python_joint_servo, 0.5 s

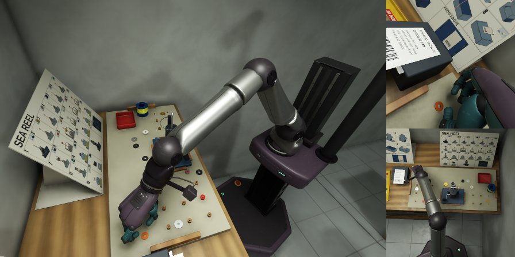R joints 18 44 23 68 -6 34 -13, 730 -9 914, -1 4 -100, 98 19 -1, 13, tips 17 27 107, 18 67 108, 6 44 74, -10 40 66, -21 39 60. Torso joints 575. Base. Camera 809 232 1484, -52 -57 -64, -79 61 9
arm.servo_j([0.318, 0.775, 0.393, 1.195, -0.108, 0.596, -0.222])
arm.gripper.move(0.013)
arm.move_thumb(0.017, 0.027, 0.107)
arm.move_index(0.018, 0.067, 0.108)
arm.move_middle(0.006, 0.044, 0.074)
arm.move_ring(-0.010, 0.040, 0.066)
arm.move_little(-0.021, 0.039, 0.060)
torso.move(0.575)
base.move(0.000, 0.000, 0.000)

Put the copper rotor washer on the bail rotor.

arm.servo_j([0.310, 0.808, 0.381, 1.224, -0.117, 0.531, -0.220])
arm.gripper.move(0.014)
arm.move_index(0.017, 0.068, 0.108)
